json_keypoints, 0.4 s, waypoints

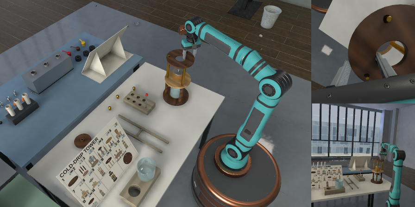R 579 -126 358, 1 -1 -100, 59 80 0, 58. Base. Camera 39 1045 1340, 37 -55 -75, -82 -58 2
{"arm": {"points": [577.7, -125.4, 478.0, 555.6, -157.8, 358.0, 601.9, -95.1, 357.9]}, "base": [0.0, 0.0, 0.000]}

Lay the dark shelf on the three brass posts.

{"arm": {"points": [578.3, -126.0, 476.5, 559.6, -152.8, 356.5, 597.9, -100.1, 356.5]}, "base": [0.3, 0.2, 0.000]}
